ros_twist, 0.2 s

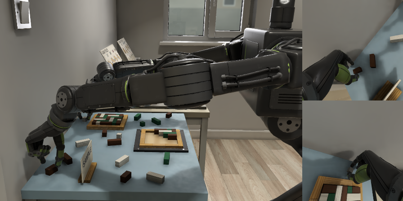R 716 -162 21, -1 0 -100, 97 -22 -1, 10, tips 15 29 124, 16 64 126, 6 43 74, -10 40 66, -21 39 60. L 671 249 37, 0 0 -100, -97 25 0, 20, tips 15 -22 124, 15 -71 125, 6 -43 74, -10 -40 66, -21 -39 60. Base. Camera 318 911 419, 10 -95 -28, -99 -11 1

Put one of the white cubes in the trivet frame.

right_twist: {linear: {x: 0.000, y: 0.000, z: 0.000}, angular: {x: 0.00, y: 0.00, z: 0.00}}
right_gripper: {position: 0.005}
right_thumb: {thumb_x: 0.000, thumb_y: 0.013, thumb_z: 0.000}
right_index: {index_x: 0.000, index_y: -0.019, index_z: 0.001}
right_middle: {middle_x: 0.000, middle_y: 0.000, middle_z: 0.000}
right_ring: {ring_x: 0.000, ring_y: 0.000, ring_z: 0.000}
right_little: {little_x: 0.000, little_y: 0.000, little_z: 0.000}
left_twist: {linear: {x: 0.000, y: 0.000, z: 0.000}, angular: {x: 0.00, y: 0.00, z: 0.00}}
left_gripper: {position: 0.020}
left_thumb: {thumb_x: 0.000, thumb_y: 0.000, thumb_z: 0.000}
left_index: {index_x: 0.000, index_y: 0.000, index_z: 0.000}
left_middle: {middle_x: 0.000, middle_y: 0.000, middle_z: 0.000}
left_ring: {ring_x: 0.000, ring_y: 0.000, ring_z: 0.000}
left_little: {little_x: 0.000, little_y: 0.000, little_z: 0.000}
cmd_vel: {linear: {x: 0.000, y: 0.000}, angular: {z: 0.00}}
